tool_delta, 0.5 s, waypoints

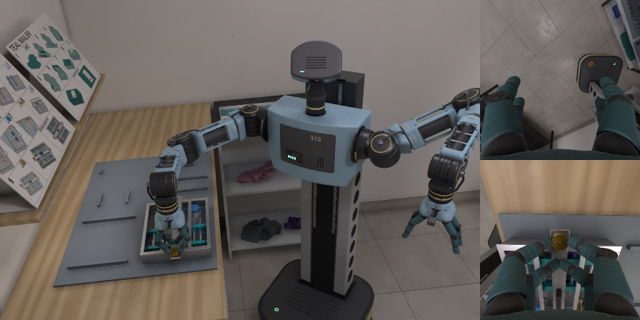R -253 913 1052, 0 100 0, -99 0 -12, 18, tips 18 -17 131, 19 17 131, -19 5 127, -19 -6 127. L 470 870 984, 0 100 0, -85 0 53, 112, tips 19 66 131, 19 -66 131, -19 -66 131, -19 66 131. Base. Camera 980, -3 51 86, 100 6 0

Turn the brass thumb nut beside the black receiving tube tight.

R512484500500500647485t500516494i500476489m500490495r500510495 L500500500500500500500 B500500500
